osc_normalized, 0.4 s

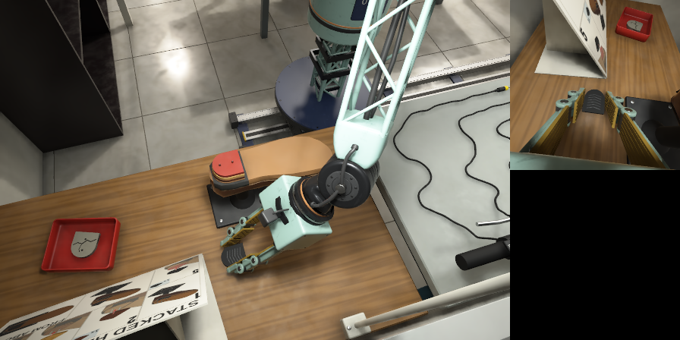R 805 -642 791, 0 -61 -79, -100 0 0, 48. Camera 1012 -660 1555, -46 14 -88, 28 96 1

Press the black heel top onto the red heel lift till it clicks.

[-0.014, 0.002, 0.398, 0.000, 0.000, 0.000, 0.57]
